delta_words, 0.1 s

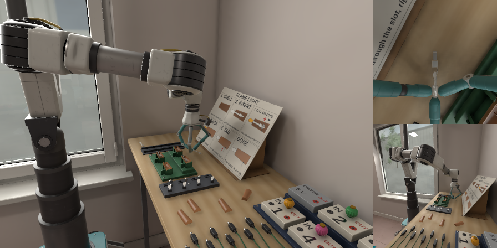R 26 488 996, 0 100 0, -93 0 -36, 10, tips 0 -11 168, 10 6 167, -10 6 168. Base. Camera 492, 0 33 95, 100 0 0

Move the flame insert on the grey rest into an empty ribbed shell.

R left 22 up 39 cw 8 close 2t500501500i499500499m501500499 B500500500
